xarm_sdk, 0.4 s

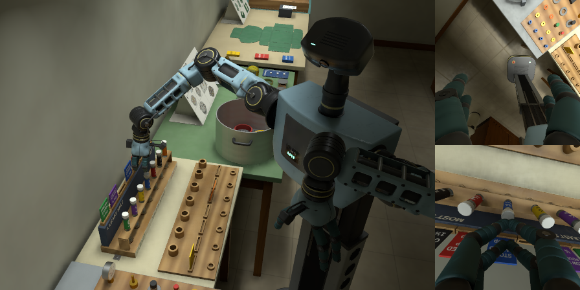R 358 -571 196, 8 -6 -100, 60 80 0, 0, tips 19 -4 131, 19 7 131, -19 4 131, -19 -7 130. L 350 215 526, 0 0 -100, 0 -100 0, 112, tips 19 66 131, 19 -66 131, -19 -66 131, -19 66 131. Base. Camera 853 563 1189, -49 -64 -59, -81 59 2
right.set_servo_cartesian([357.7, -570.6, 196.3, 179.8, 5.6, 143.5])
right.set_gripper_position(0)
right.move_thumb(19.0, -3.8, 130.9)
right.move_index(18.6, 7.2, 131.1)
right.move_middle(-18.6, 4.4, 130.7)
right.move_ring(-18.6, -6.8, 130.5)
left.set_servo_cartesian([350.5, 214.7, 526.2, -179.9, 0.1, 0.1])
left.set_gripper_position(850)
left.move_thumb(18.6, 66.1, 131.0)
left.move_index(18.6, -66.1, 131.0)
left.move_middle(-18.6, -66.1, 131.0)
left.move_ring(-18.6, 66.1, 131.0)
base.move(0.0, 0.0, 0.0)

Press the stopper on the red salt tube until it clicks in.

right.set_servo_cartesian([357.7, -569.8, 197.6, 179.9, 5.7, 143.5])
right.move_thumb(19.0, 4.9, 127.0)
right.move_index(18.6, -7.4, 124.3)
right.move_middle(-18.6, -8.3, 124.8)
right.move_ring(-18.6, 4.9, 124.6)
left.set_servo_cartesian([350.3, 215.9, 525.8, -180.0, 0.1, 0.1])
base.move(-0.2, 0.1, 0.0)
